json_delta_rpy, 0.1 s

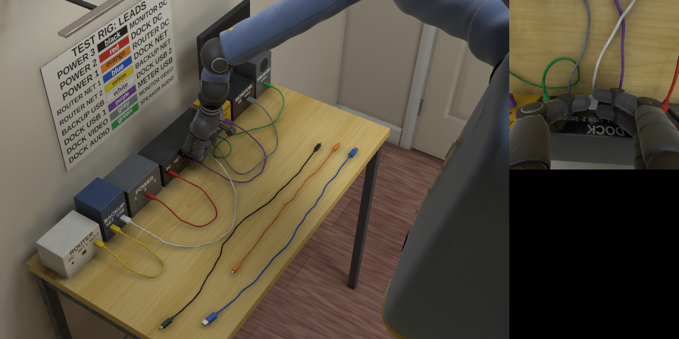R 903 -333 42, 22 -2 -98, 1 100 -2, 4, tips 0 -17 159, 15 6 161, -15 14 161. Base. Camera -13 810 1370, 39 -61 -69, -84 -55 0

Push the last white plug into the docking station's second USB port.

{"arm": {"grip": 0.00}}
